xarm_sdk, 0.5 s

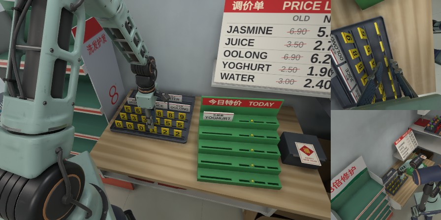R 366 278 86, 0 0 -100, -71 -70 0, 26. Base. Camera 155 -230 658, 36 64 -68, 85 -53 -5
arm.set_servo_cartesian([366.4, 277.8, 86.0, -179.7, 0.1, -45.6])
arm.set_gripper_position(160)
base.move(0.0, 0.0, 0.0)

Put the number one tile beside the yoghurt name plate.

arm.set_servo_cartesian([366.7, 277.8, 84.1, -179.7, 0.1, -46.1])
